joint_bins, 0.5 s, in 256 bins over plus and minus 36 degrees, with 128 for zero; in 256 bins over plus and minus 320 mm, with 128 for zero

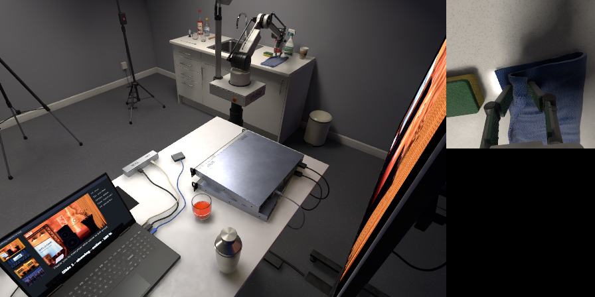R joints -8 59 116 0 90 7, 874 118 2, 0 -1 -100, 1 -100 1, 28. Torso joints 354. Base. Camera -1658 -1208 927, 61 50 -62, 64 -77 1

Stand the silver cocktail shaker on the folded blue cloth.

127 102 112 128 125 133 95 128 128 128 128
